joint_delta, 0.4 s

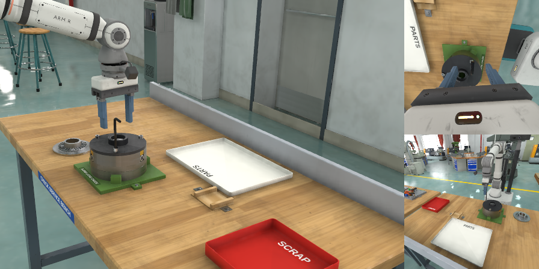R joints -1 5 103 0 71 78, 499 4 190, 1 0 -100, -98 -21 -1, 66. Torso joints 347. Camera 98 -1075 580, 49 80 -35, 86 -51 4

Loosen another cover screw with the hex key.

R500499501499503504460
